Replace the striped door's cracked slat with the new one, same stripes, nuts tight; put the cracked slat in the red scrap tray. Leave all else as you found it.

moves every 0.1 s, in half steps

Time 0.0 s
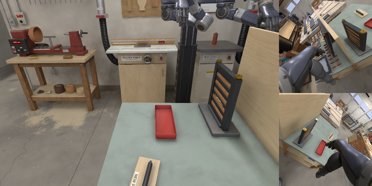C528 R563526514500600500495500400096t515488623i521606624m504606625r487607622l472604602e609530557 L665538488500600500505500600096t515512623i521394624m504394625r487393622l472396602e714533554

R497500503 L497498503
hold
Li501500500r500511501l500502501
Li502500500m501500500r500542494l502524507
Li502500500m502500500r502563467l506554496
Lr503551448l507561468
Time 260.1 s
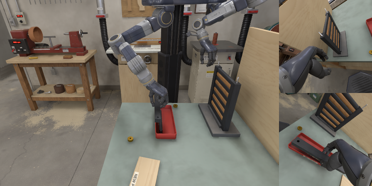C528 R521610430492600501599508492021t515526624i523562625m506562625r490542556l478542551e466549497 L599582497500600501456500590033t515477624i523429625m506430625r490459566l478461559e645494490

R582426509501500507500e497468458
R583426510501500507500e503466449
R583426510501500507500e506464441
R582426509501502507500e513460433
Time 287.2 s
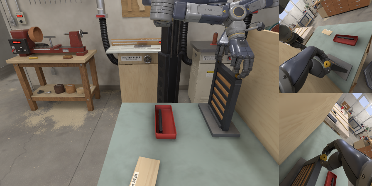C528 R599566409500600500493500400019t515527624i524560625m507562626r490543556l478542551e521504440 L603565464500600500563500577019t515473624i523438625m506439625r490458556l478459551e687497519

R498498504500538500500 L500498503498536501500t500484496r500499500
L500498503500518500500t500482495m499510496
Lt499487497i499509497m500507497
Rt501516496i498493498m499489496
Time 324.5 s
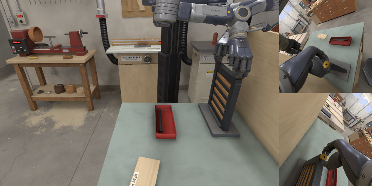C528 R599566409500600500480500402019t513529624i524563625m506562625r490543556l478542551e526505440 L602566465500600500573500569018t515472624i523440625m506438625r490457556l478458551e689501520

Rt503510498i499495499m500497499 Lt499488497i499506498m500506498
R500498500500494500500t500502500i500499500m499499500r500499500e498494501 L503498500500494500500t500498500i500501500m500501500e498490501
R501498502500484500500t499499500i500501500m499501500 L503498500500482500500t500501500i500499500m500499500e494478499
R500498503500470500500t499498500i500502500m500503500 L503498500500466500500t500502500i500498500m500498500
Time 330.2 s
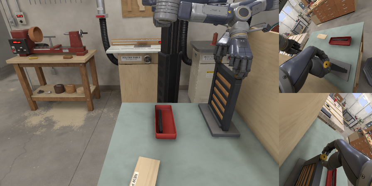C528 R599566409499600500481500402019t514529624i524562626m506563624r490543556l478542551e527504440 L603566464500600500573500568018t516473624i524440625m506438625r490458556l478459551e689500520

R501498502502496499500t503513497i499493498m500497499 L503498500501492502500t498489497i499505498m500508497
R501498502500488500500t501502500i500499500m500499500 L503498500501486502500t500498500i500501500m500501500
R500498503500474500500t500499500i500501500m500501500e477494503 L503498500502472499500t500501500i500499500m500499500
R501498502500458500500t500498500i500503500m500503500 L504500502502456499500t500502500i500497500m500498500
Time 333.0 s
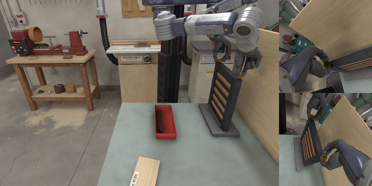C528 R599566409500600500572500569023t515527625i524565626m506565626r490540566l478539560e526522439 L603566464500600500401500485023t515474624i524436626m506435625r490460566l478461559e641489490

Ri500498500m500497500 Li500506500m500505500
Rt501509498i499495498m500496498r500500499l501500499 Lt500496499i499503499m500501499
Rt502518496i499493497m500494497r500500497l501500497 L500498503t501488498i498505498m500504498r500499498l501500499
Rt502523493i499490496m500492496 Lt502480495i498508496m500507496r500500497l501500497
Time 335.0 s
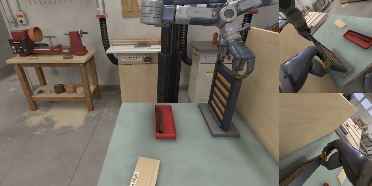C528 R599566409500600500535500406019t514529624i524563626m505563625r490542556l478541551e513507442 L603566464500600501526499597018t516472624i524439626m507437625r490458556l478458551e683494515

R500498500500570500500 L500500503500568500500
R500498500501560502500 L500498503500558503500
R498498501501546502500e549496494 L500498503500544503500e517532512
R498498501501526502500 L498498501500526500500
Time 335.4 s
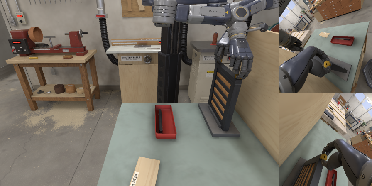C528 R599566409500600500484500401018t513529624i524562626m505563625r490543556l478541551e525506439 L603566464500600500570500572018t516472624i525439626m507437625r490458556l478458551e689499520

R498498501500510500500t505521494
hold
hold
hold
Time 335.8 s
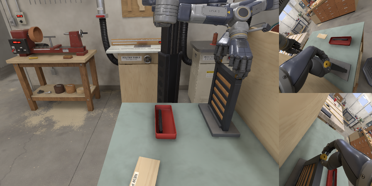C528 R599566409500600500480500402018t514529624i524562626m505563625r490543556l478541551e526506439 L603566464500600500573500569018t516472624i525439626m507437625r490458556l478458551e689500520

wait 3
L498496501
Lt499481493i498510496r500499499
hold
hold
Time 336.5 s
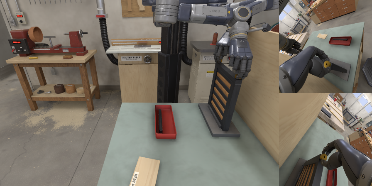C528 R599566409500600500480500402018t514529624i524562626m505563625r490543556l478541551e526506439 L603566464500600500572500569018t515472624i525440625m507437625r490457556l478458551e689500520

R500498500501496502500t502511497i499495498m500496498 L498496501500494500500t500490498i499504499m499505499
R500498500501488502500t499500500i500499500m500499500 L498496501500488500500t501500500i500500501m500499500r500501500
R498498501500474500500t500499500i500502500m500502500 L500496503500474500500t501501500i500498500m500498500e492470499
R498498501500458500500t500498500i500503500m500503500 L500498503500458500500t501502500i500497500m500497500
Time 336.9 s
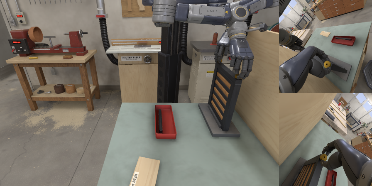C528 R599566409500600500494500400022t514526625i524563626m505564625r490543556l478541551e523506440 L603566464500600500561500579023t515474624i525438626m507435625r490458556l478458551e687497520

R500498503500440500500t500497500i500504500m500504500e445504508 L500500503502442499500t500503500i500496500m500497500e487508477
R498500501500428500500t500496500i500507500m500506500r500499502l500499502 L500500503502428499500t500505500i500491500m500495500r500501502l500501501e486544460
R498500501500420500500m501504500r500497503l500499504 L498500501500418500500t500503500i499492499r500501504l500501504
R500500503502414499500r500498506l500499503e437522517 L500500500499414498500t500501500i499495499l500501503
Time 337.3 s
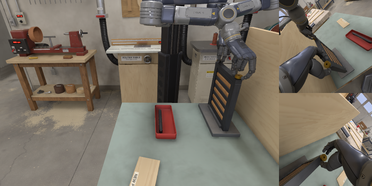C528 R599566409499600500548501412032t514523625i524570626m506570625r490541558l478540554e510508442 L603566464499600501511499599033t515478624i524429625m507430625r490459559l478460554e683500512

R498498504500414500500t501500500i499501500r500499504l501499505e451514516 L500500503499414498500t500499500i499499500r500501506l501501505
R497496503499418498500l501499504 L500500503500416500500
R500498503499422498500r500500502l501499504e481540505 L501500504502418499500t500499500i500501500r500501504l501501504e426498444
R500500503500422500500r500500502l500500502 L504500505502420499500l500500502e424488453
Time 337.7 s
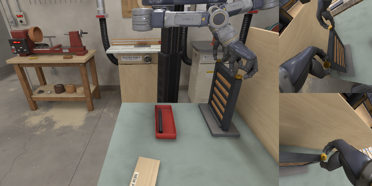C528 R599566409499600500590501456032t515523625i523571626m506570625r490540563l479539558e502513445 L603566464499600500451500587032t515477624i524429626m507430625r490460564l479461558e668498499

R501500504500420500500r500500502 L504500505502422499500r500500502l500500502e431490463
R501500504500416500500r500500502l500500501 L502502506502418499500l500500501e431490468
R501500504498410501500r500500502 L501500504502410499500e426478475
R501498504498406501500r500500502 L501498504500406500500e428468484
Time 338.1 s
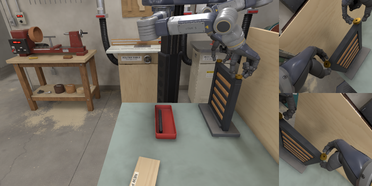C528 R599566409499600500598501519032t515523625i523571626m506570625r490540565l478539560e508523443 L603566464499600500408499540032t515477624i524430625m507430625r490460566l479461560e652495492

R502498506500406500500 L501498504500408500500e438472491
R502498506499420498500 L501498504500422500500e454482494
R501498504499438498500 L503498503500440500500e465484498
R499498506498464501500 L501498504500464500500
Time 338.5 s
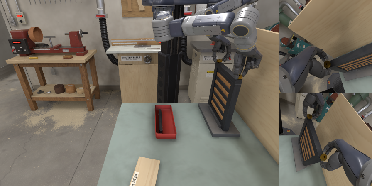C528 R599566409501600500575499567032t515523625i523571626m506570625r490540566l478539560e524523439 L603566464500600500401500487032t515477624i524430625m507430625r490460566l479461560e641490490

R499498506498486501500 Le493494501
hold
hold
L503500503500500500500
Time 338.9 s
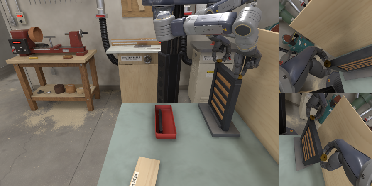C528 R599566410500600500572500569032t515523625i523571626m506570625r490540566l478539560e526522439 L603566464500600500401500485032t515477624i524430625m507430625r490460566l479461560e640489491

hold
Rt500506500i500494500m500495500 Lt500495500i500505500m500505500
L504500505
Rt500506500i500494500m500495500 L505500503i500505500m500506500
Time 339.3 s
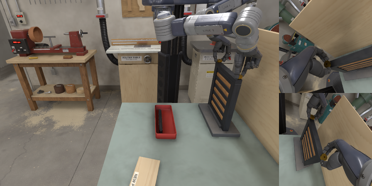C528 R599566409500600500573500569024t515527625i523566626m506566625r490540566l478539560e526522439 L603566464500600500401500485024t515474624i524434625m507434626r490460566l479461560e641489491

Rt500501500i500494500m500495500 Lt500496500i500505500m500506500
Ri500494500m500501500 Lt500501500i500505500m500506500
R503500503t500504499i500498499m500499499 Li500505500m500500499
Rt501514496i499496498m500495498r500500498l501500498 Lt500492498i499503499m499504498
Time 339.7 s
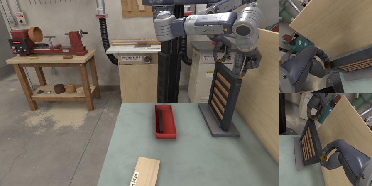C528 R599566409500600500573500569022t515527625i524563626m506565625r490540566l478539560e526522439 L604566464500600500401500485023t515475625i524438626m507437626r490460566l479461560e641489491

Rt502519494i499494497m500492497r500500497 Lt501481496i499505498m499507497r500499498l500500498
R500498503500504500500t501514496i499495498m500495498l501500497 L500500503500504500500t502477493i498508497m499510496r500500497l501500497
R503498503500516500500t501515496i499493498m500493498r500500497 L501500504500516500500t502482495i499507498m500508497
R503498503500532500500t502516495i499492498m499492497r500500497l501500497 L503500503500532500500i499508497r500500497l501499497
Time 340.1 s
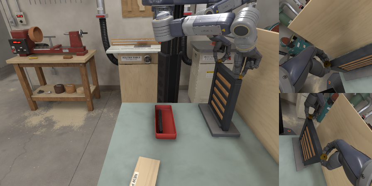C528 R599566409500600500578500562020t515529624i524563625m507565625r490540562l479539557e524523439 L603566464500600500400500493019t516472624i524438625m506438625r491460563l479461557e641488491

R503498503500550500500t502517495m499491497r500500497 L503498503500550500500t501483495m500509497r500500497
R503498503500562500500r500500497l500500498 L501498502500562500500t500482494i498509497l500500498e528498509
R501498502500566500500t502518495r500500497l500500498e443498512 L501500502498566501500t500483495i498508498m500508497r499500497l500500498
R501498502500568500500i498491497l500500498 L501500502498566501500l500500498e541500513
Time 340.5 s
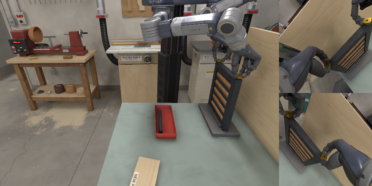C528 R599566409499600500598500521019t515530624i525563625m506564625r490540559l479539554e512524441 L603566464500600500408500539019t516472624i524438625m506438625r490460559l479460554e646487493

R501498502500568500500 L501500502500566500500r500499497l500499498e550514511
R503498500500566500500t502519494r500501498l500501498 L501500502500566500500
R503498500500566500500 L501500502500566500500e561518518
R503496500499568498500t502521493i498490497m500491496 L501500502498566501500t499481494i498509497m500509496r499499499l500499498
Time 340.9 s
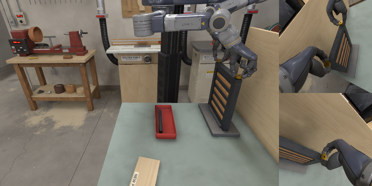C528 R599566409499600500596501471018t515530624i525562625m506564625r491541557l479540551e503519444 L603566464500600500438500578019t516472624i524438626m506438625r490459557l479459552e658489496

R503496500500568500500t503522492i497489496r499502499l500501499e493448503 L501500502498566501500t499483495i498508497m500508497e568520530
R503496500502568499500t503524491i497488496m500490496 L501500502500568500500r499499499e570534533
R502498499502568499500l500501500 L501500502500566500500t499482494m500509496r500499499
R502498499500568500500r500501500l500501500 L501498502500566500500t499481494i499509497
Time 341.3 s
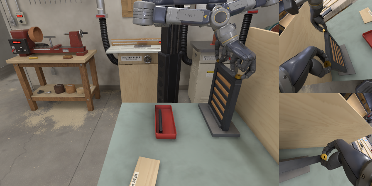C528 R599567409500600501570501428018t515529624i524562625m506563625r490542556l478541551e503508445 L603566464500600500484500599019t516472624i523438625m506438625r490458556l478458551e672495503

R502496499500568500500e541466490 L500498503500566500500t499479493i499510497m500510496r500499499e561510551
R502496499500568500500 L500500503498566501500t500477492i498511496m500511495
R500498500500568500500 L500500503498568501500t500476492r500499500e549510551
R499498498500568500500 L500500503501568502500
